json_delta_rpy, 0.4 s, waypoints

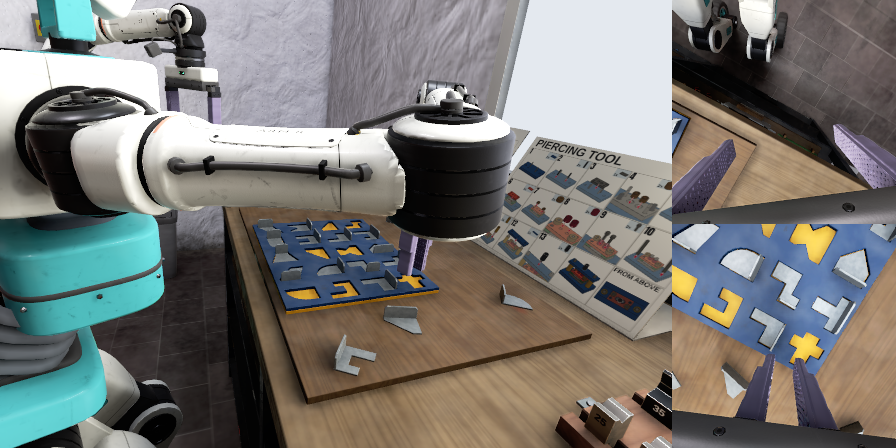R 466 -313 68, -1 1 -100, 100 0 -1, 24. L 331 275 181, 0 1 -100, -31 95 0, 128. Base. Camera -11 -646 350, 62 69 -36, 76 -64 8

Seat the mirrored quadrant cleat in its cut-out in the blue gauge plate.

{"right": {"position": {"x": 84.8, "y": -71.3, "z": -0.5}, "rotation": {"roll": -0.3, "pitch": -0.8, "yaw": -37.6}}, "left": {"position": {"x": 0.1, "y": 0.0, "z": -0.1}, "rotation": {"roll": 0.0, "pitch": 0.1, "yaw": 0.0}}}
